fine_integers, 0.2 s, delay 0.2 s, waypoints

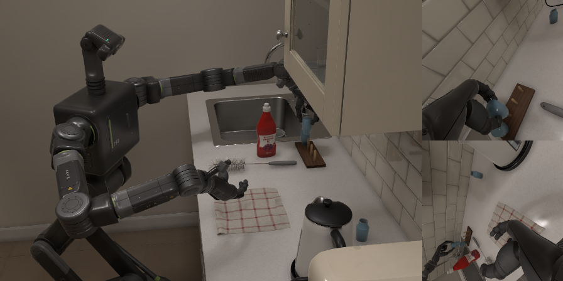R 541 -123 1101, 0 100 0, 57 0 -82, 64, tips 15 7 124, 23 86 126, 6 86 125, -10 40 66, -22 39 59. L 662 417 1058, 0 -1 -100, -100 8 0, 31, tips 16 -22 124, 23 -68 125, 6 -68 125, -10 -43 56, -22 -42 51. Base. Camera 959 -1378 1875, -33 83 -45, 94 35 -4
54067,-12328,110065,-15179,-4767,-4827,6381,1513,718,12427,2334,8632,12557,591,8565,12512,-959,4043,6633,-2168,3932,5928,66171,41655,105789,21231,-23043,51,3061,1594,-2235,12435,2328,-6800,12544,567,-6793,12510,-1041,-4299,5565,-2190,-4158,5091,0,0,0

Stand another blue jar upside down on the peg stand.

54071,-12409,110031,-15168,-4767,-4828,6351,1520,727,12429,2428,8589,12555,587,8584,12515,-959,4044,6646,-2151,3912,5879,66576,42870,105589,21281,-23098,34,1646,1593,-3540,12138,2236,-6196,12353,667,-6095,12310,-1017,-4248,5571,-2147,-4153,5093,-1,6,-3
